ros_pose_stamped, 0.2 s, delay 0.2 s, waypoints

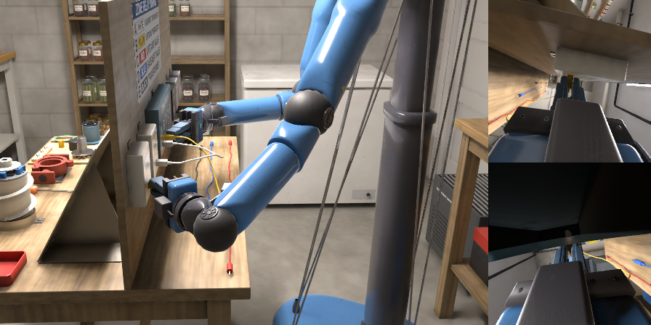R 540 109 193, 42 91 -1, -1 0 -100, 12. L 534 449 194, 54 -84 -1, 1 0 100, 12. Base. Camera 387 1402 601, -3 -94 -35, -100 2 1
right_pose: {position: {x: 0.5396, y: 0.1086, z: 0.1933}, orientation: {x: -0.692, y: 0.155, z: -0.152, w: 0.688}}
right_gripper: {position: 0.0118}
left_pose: {position: {x: 0.5336, y: 0.4492, z: 0.1937}, orientation: {x: 0.680, y: 0.203, z: 0.195, w: 0.677}}
left_gripper: {position: 0.0117}
base: {forward: 0.0000, left: 0.0000, turn_left: 0.000}

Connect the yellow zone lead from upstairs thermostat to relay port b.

right_pose: {position: {x: 0.5445, y: 0.1085, z: 0.1911}, orientation: {x: -0.694, y: 0.157, z: -0.150, w: 0.687}}
right_gripper: {position: 0.0000}
left_pose: {position: {x: 0.5378, y: 0.4490, z: 0.1924}, orientation: {x: 0.682, y: 0.210, z: 0.201, w: 0.671}}
left_gripper: {position: 0.0000}
base: {forward: 0.0012, left: 0.0003, turn_left: -0.001}
